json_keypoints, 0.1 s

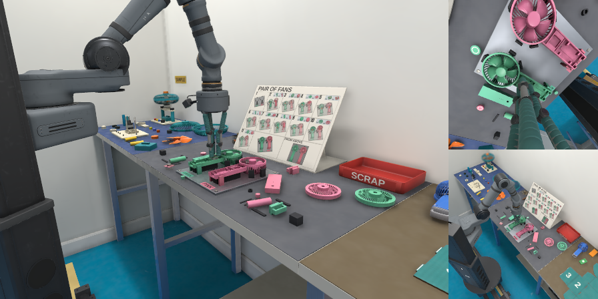R 413 -282 60, -1 0 -100, -69 -72 0, 12. Base. Camera -408 -688 319, 88 40 -26, 40 -91 -3
{"arm": {"points": [413.9, -282.1, 180.3, 424.4, -270.1, 60.3, 402.2, -293.3, 60.3]}, "base": [0.0, 0.0, 0.000]}

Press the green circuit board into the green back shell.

{"arm": {"points": [413.9, -282.1, 174.3, 420.4, -274.3, 54.3, 406.2, -289.1, 54.3]}}
